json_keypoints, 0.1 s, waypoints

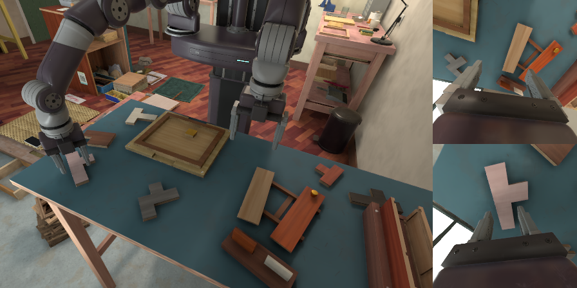R 585 -315 857, -1 0 -100, -79 62 1, 53. L 479 171 1023, 0 0 -100, 0 100 0, 94. Base. Camera 941 182 1372, -75 -17 -64, -28 96 8
{"right": {"points": [586.3, -314.6, 977.5, 614.0, -337.3, 857.3, 556.4, -292.2, 857.7]}, "left": {"points": [479.5, 171.1, 1143.2, 479.2, 228.4, 1023.3, 479.2, 114.4, 1023.0]}, "base": [0.0, 0.0, 0.000]}

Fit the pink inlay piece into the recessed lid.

{"right": {"points": [586.6, -315.6, 960.9, 614.2, -337.5, 840.6, 557.7, -292.6, 841.1]}, "left": {"points": [479.7, 171.5, 1142.9, 479.5, 228.7, 1023.0, 479.5, 114.7, 1022.9]}, "base": [-0.3, -0.1, -0.001]}
